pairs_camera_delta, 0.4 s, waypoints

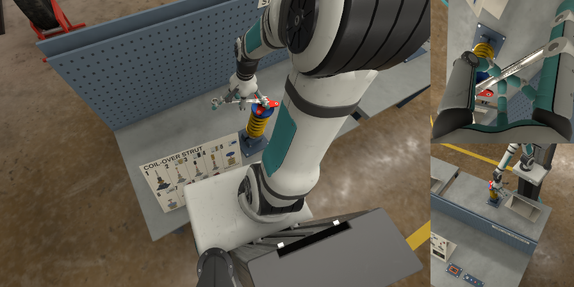R 102 -171 790, 2 40 91, -1 -91 41, 16, tips 0 -17 132, 107 -35 135, 10 13 133, -9 13 133, -104 -34 137. Base. Head -19 64. Camera 982, 0 -44 -90

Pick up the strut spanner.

position x=+1 y=-2 z=+0 rotation rx=+0.0 ry=-1.3 rz=+0.6 grip=-15 thumb thumb_x=+0 thumb_y=+5 thumb_z=-3 index index_x=-3 index_y=+1 index_z=+3 middle middle_x=-2 middle_y=-3 middle_z=-2 ring ring_x=+0 ring_y=-5 ring_z=-2 little little_x=-3 little_y=-1 little_z=-2 | base forward=+0 left=+0 turn_left=+0.0
